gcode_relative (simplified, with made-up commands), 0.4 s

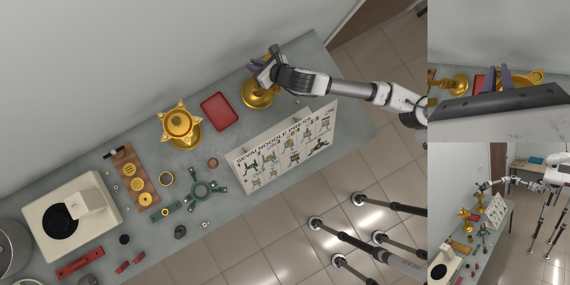R 997 309 1054, 69 26 -68, 32 -95 -4, 13. Base. Camera 729 599 2056, 9 -5 -99, -48 -88 0

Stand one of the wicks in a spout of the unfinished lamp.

G91 G1 X-0.2 Y-0.1 Z0.4 A0.0 B0.0 C0.0 S27.6
